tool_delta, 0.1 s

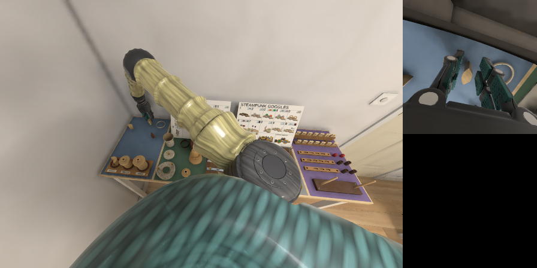R -427 794 779, 5 100 -1, 99 -5 -9, 33. Base. Camera 848, 0 79 61, 100 0 0

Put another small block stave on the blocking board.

R499500505500501501500 B500500500
